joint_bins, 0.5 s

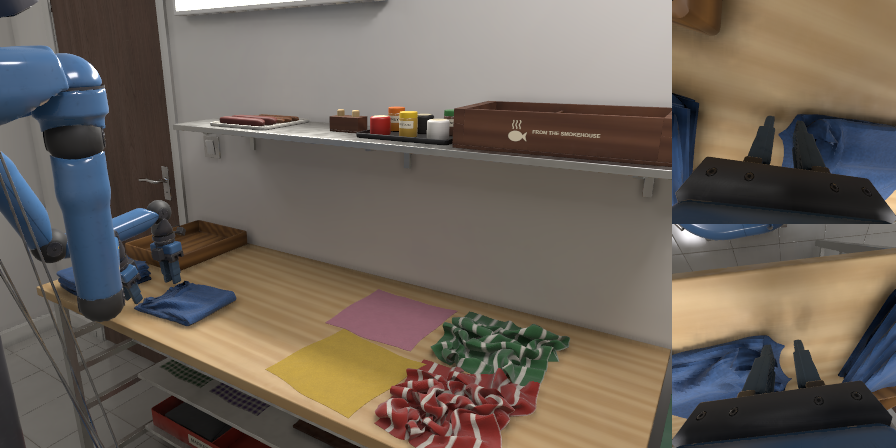R joints -52 -5 109 -13 -86 50, 356 61 35, 36 10 -93, -4 99 9, 29. L joints -17 15 88 4 -99 -161, 514 67 34, 3 -8 -100, 2 -100 8, 28. Torso joints 723. Base. Camera -574 -1257 724, 80 51 -30, 53 -85 -2

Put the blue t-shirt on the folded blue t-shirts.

123 117 153 120 127 130 97 144 129 145 153 114 141 97 128 128 128 128
